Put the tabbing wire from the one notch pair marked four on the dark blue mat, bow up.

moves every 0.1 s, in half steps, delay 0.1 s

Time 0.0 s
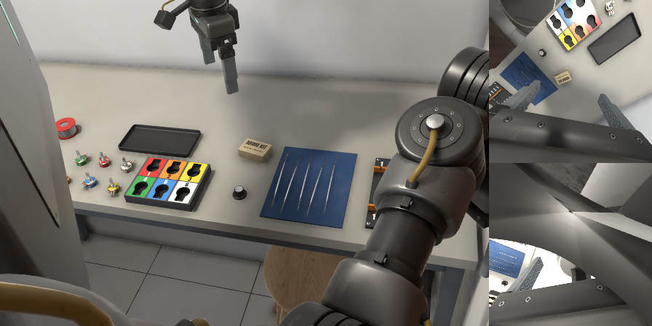C541 R550634355500600500539500408110e506602296 L474627453500600500461500592110e421533471

hold
R500506500 L500504500
R500520500e500518500 L500518500e500518500
R500538500e500536500 L500538500e500536500
R499550498e499550498 L499552498e500550500
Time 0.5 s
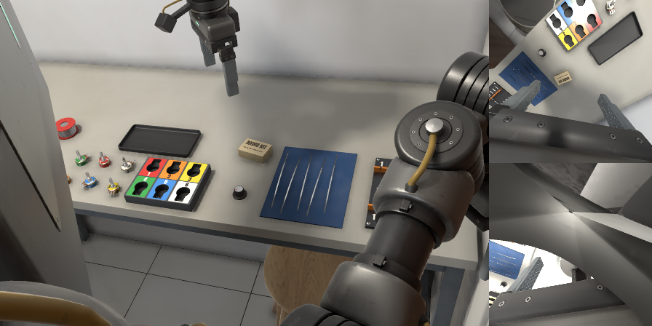C541 R550638355500600500539500408110e506605296 L473630453500600500461500592110e422536471

R500554500e498550499 L500556500e502552499
R500552500e498548499 L500552500e500550500
R500542500e501544502 L500540500e500544500
R500524500e504536501 L499522498e498532501
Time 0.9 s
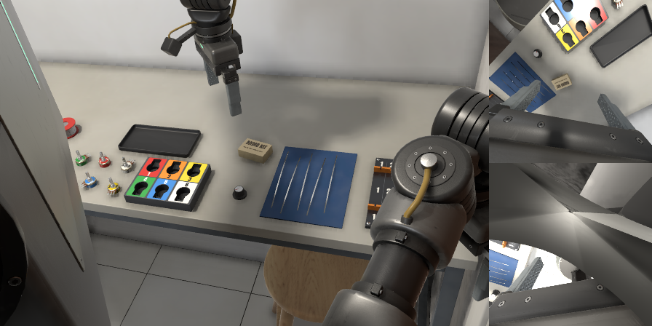C541 R550648355500600500539500408110e505614296 L474640453500600500461500592110e422546471

L499508498
hold
hold
hold
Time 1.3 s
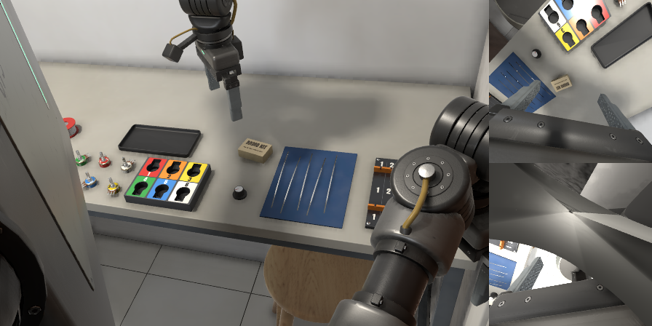C541 R550649355500600500539500408110e506617296 L474641453500600500461500592110e421548471

hold
L513502494500508500460
L526504488500518500460
L542506479500530500460
L548508473500538500460
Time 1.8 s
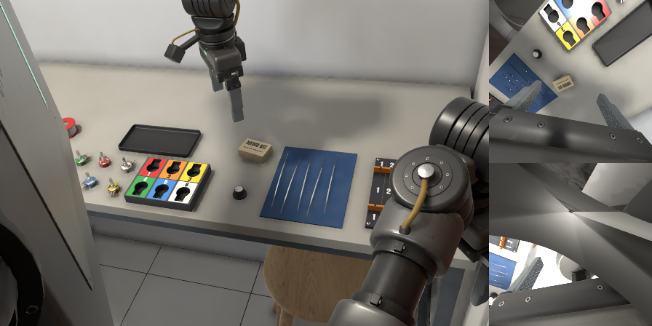C541 R550649356500600500539500408110e506617296 L476642452500600500466500594099e424548471

L553510469500542500460
L556510470500542500460
L554510471500542500460
L554510471500542500471
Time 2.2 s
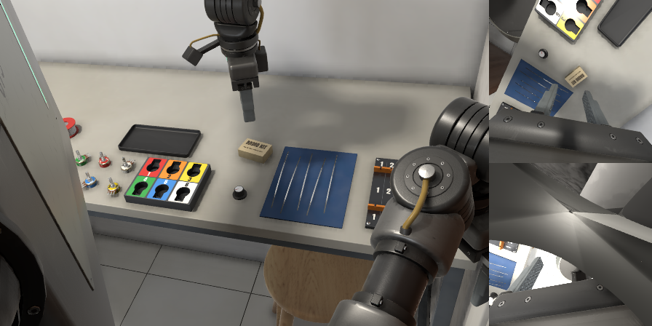C541 R550649355500600500539500408110e506617296 L487644446500600500496500600034e439551468

L553510469500542500500
L554510471500540500500
L554510471500542500500e559500480
L554510471499540498500
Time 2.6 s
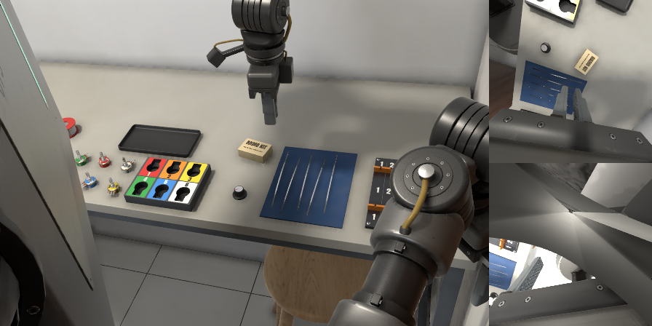C541 R550649355500600500539500408110e506617296 L498646440499600500525500597012e451552464

L554510471501540498500
L554512471502542499500
L554514471500542500500
L554512471500542500500
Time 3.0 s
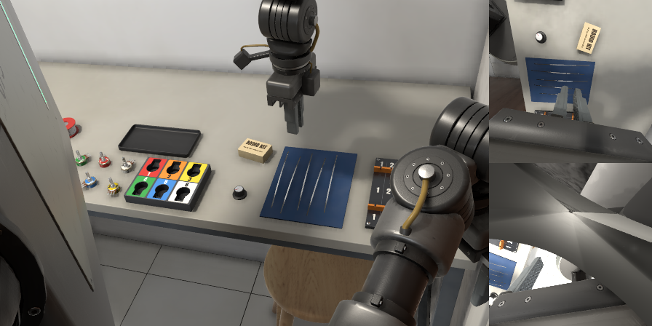C541 R550649355500600500539500408110e506617296 L508648435500600500551500586012e462553459

L552512472500540500500
L554512471500542500500
L554514471500542500500
L554514471500542500500
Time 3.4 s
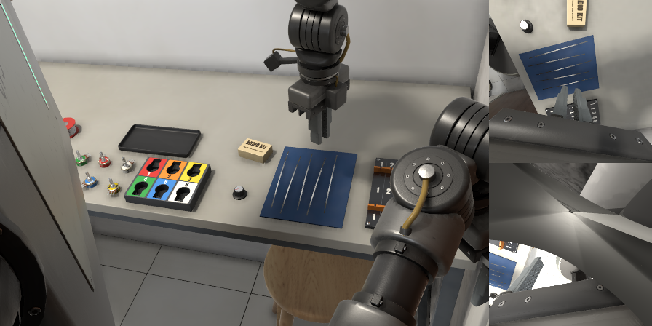C541 R550649355500600500539500408110e506617296 L518651430500600500571501571012e470554454

L552514472501540498500
L552514472501540498500e550498458
L552516472500540500500
L554516471500542500500
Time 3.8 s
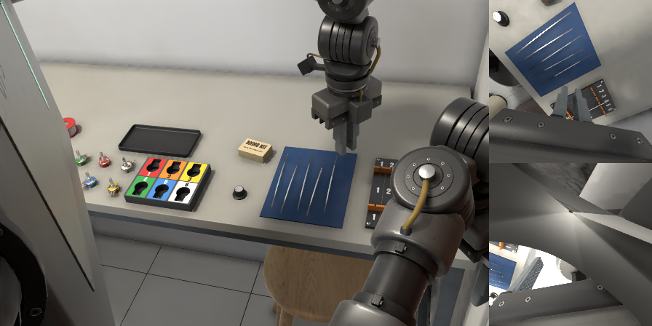C541 R550649355500600500539500408110e506616296 L530654423500600500590500545012e483555444

R499500498 L552518472500542500500
L552520472499542498500
L550522472500542500500
L550524472502540499500
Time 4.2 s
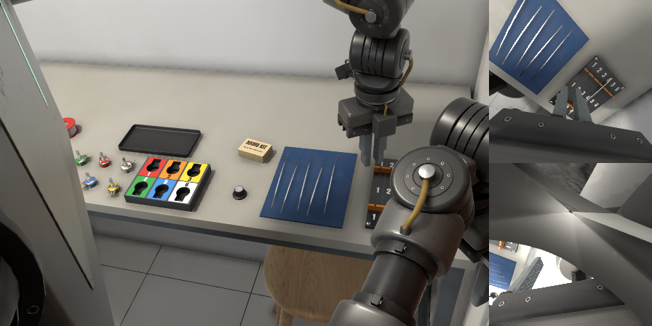C541 R550649355500600500539500408110e506616296 L540658418500600500598500517012e492557433

L550524472502542499500
L547528475499540498500
L541530477499538498500
L531532484500530500500
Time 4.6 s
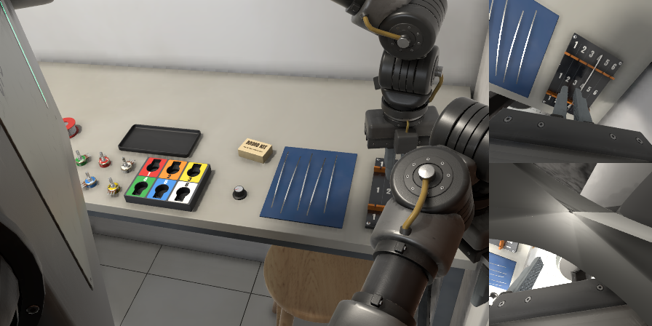C541 R550649355500600500539500408110e506616296 L549662413500600500600500492012e498560423

L520526490502524499500
L511520495499518498500
L505514496499512498500
L502510499500506500500
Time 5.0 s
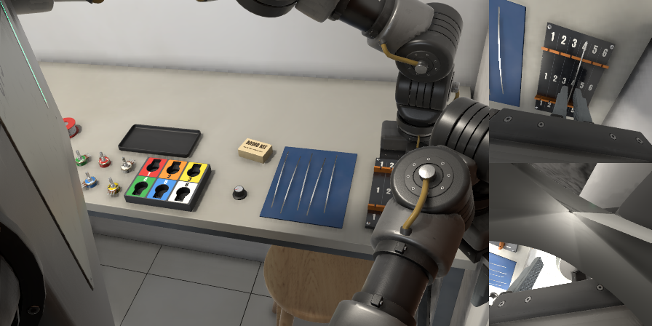C541 R550649355500600500539500408110e506616296 L553668411500600500597500474012e501564414

hold
L500502500
hold
hold
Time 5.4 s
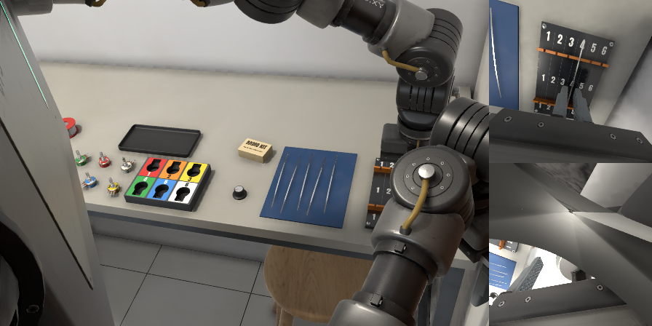C541 R550649355500600500539500408110e506616296 L554669410500600500596500472012e502565412

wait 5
L499502498500500500496
L501504496
L501506496
L501506498
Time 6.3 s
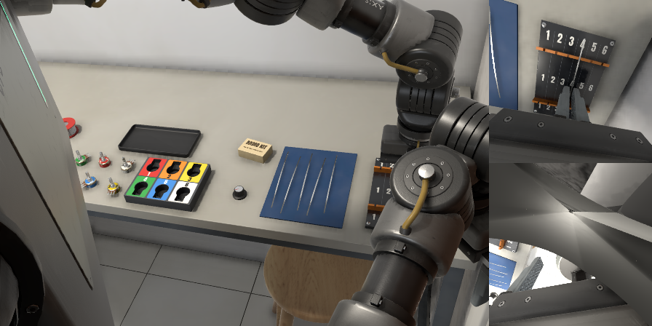C541 R550649355500600500539500408110e506616296 L554670410500600500596500472006e502566411

L500506500
L500506500
hold
hold
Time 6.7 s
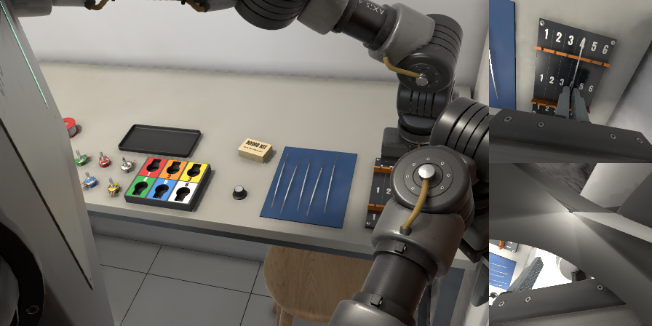C541 R550649355500600500539500408110e506616296 L554671410500600500596500472006e502567410

hold
L500500500500500500497
hold
hold
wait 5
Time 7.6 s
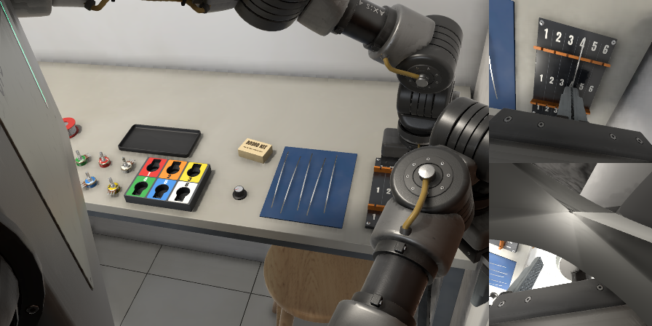C541 R550649355500600500539500408110e506616296 L554671410500600500596500472001e502567410

hold
hold
L500486500
L496474501
L483462507
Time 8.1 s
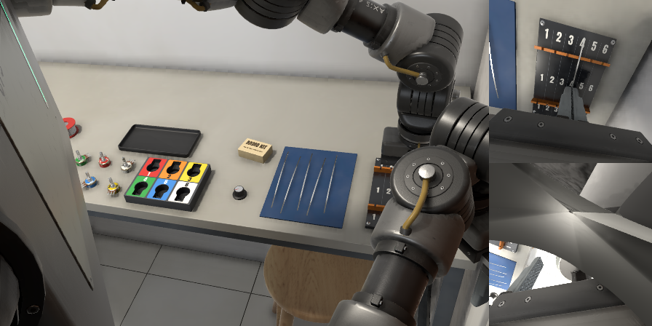C541 R550649355500600500539500408110e506616296 L554669410500600500596500472001e502565412

L464460511
L439468521
L420482525500502500500e453464592
L408498528
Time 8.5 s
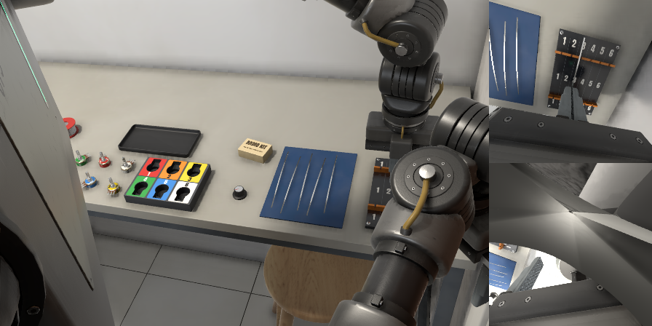C541 R550649355500600500539500408110e506616296 L545663413500600500596500472001e498559423

L408504528
L417512523
L433516520
L456520513
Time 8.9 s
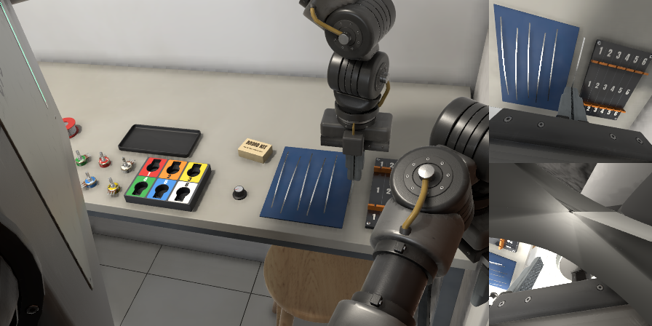C541 R550649355500600500539500408110e506617296 L529664418500600500596500471001e487556439

L477518507
L494510500
L500504500
hold
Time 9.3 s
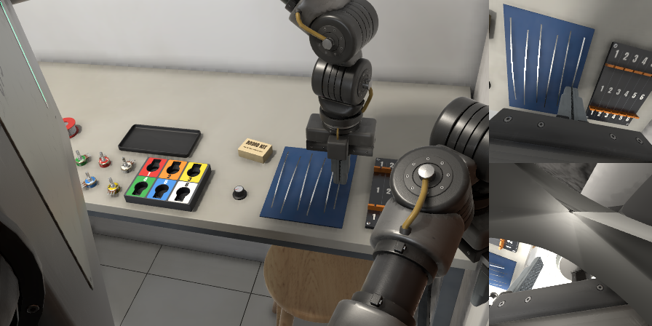C541 R550649355500600500539500408110e506617296 L524667419500600500596500471001e483558442

hold
hold
L500510500
L500520500
L499528498
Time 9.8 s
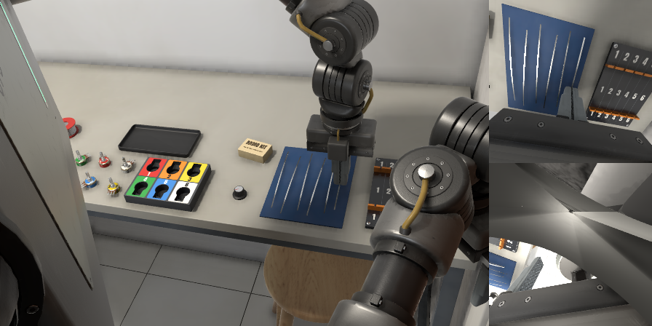C541 R550649355500600500539500408110e506617296 L524669419500600500596500471001e483559442

L500526500
L500518500
L500510500
L499506498
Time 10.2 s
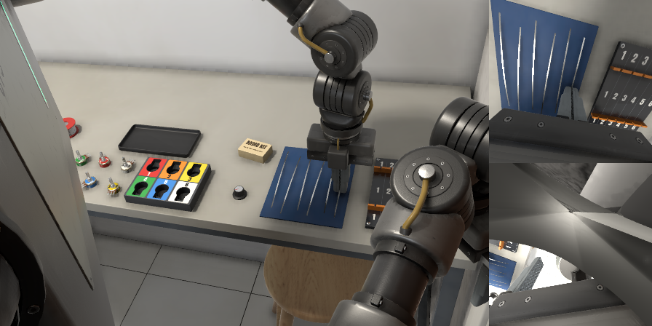C541 R550649355500600500539500408110e506617296 L524673419500600500596500471001e484562441

hold
hold
hold
L500498500500498500511
hold
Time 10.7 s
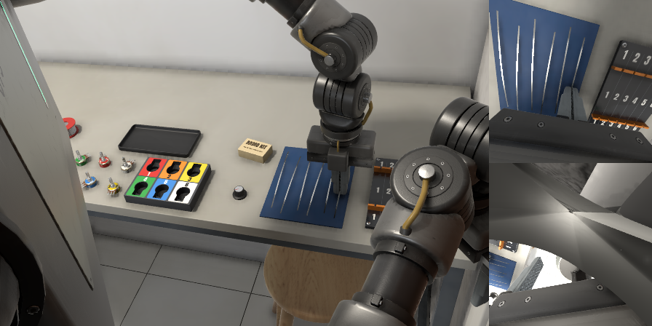C541 R550649355500600500539500408110e506617296 L524673419500600500596500471001e484563440

hold
L500500500
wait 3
L500488500
L500472500
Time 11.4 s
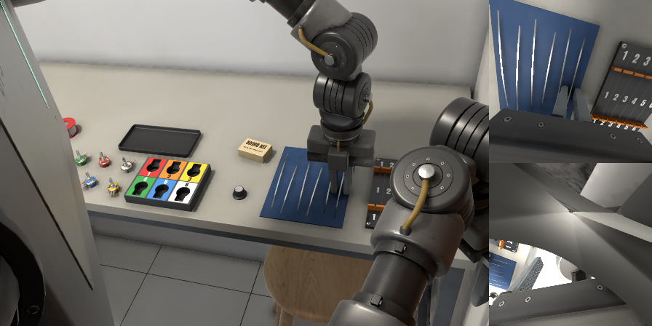C541 R550649355500600500539500408110e506617296 L524673419500600500596500472012e484562441

L500448500
L499430498
L500418500e492440521
L500418500e496438516
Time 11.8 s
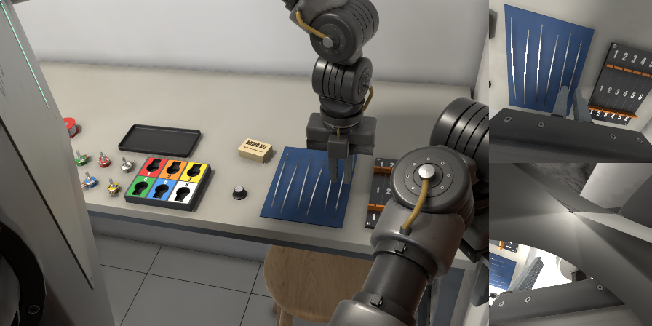C541 R550649355500600500539500408110e506617296 L524664419500600500596500472012e483557443

L500436500
L500460500
L500482500
L500494500500502500500
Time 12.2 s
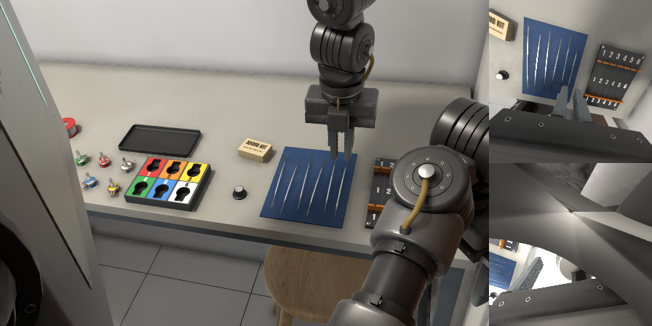C541 R550649355500600500539500408110e506616296 L524651419500600500596500472012e482547446

hold
hold
hold
hold
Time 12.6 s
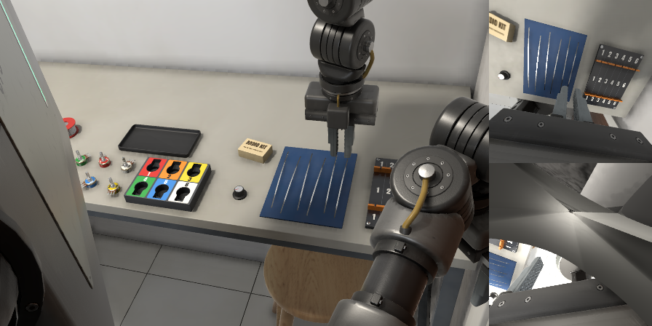C541 R550649355500600500539500408110e506616296 L524651419500600500596500471012e482547446

hold
hold
hold
hold
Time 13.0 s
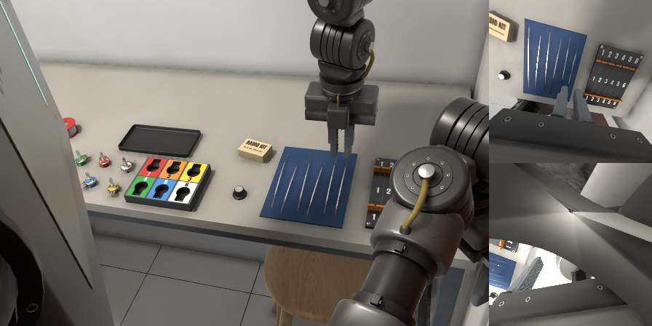C541 R550649355500600500539500408110e506616296 L524651419500600500596500471012e482547446

hold
hold
hold
hold
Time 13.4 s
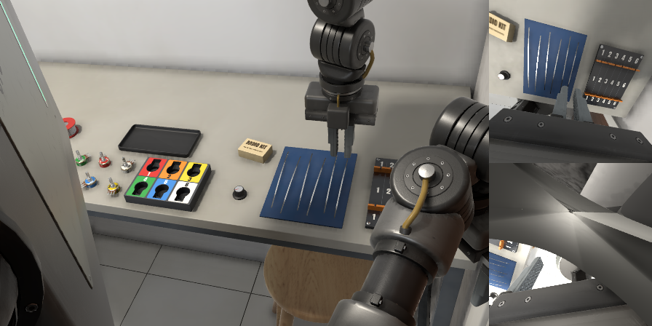C541 R550649355500600500539500408110e506616296 L524651419500600500596500471012e482547446

done
